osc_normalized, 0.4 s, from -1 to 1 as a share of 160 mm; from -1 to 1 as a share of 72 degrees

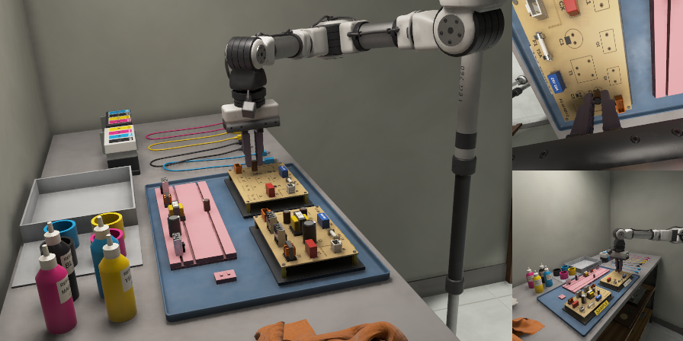R 673 -100 66, 0 0 -100, 100 -6 0, 12. Base. Camera 981 1039 490, -25 -90 -36, -95 29 -7

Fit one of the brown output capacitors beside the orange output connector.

[0.002, -0.001, -0.020, 0.000, 0.000, 0.000, 0.83, 0.000, 0.000, 0.000]
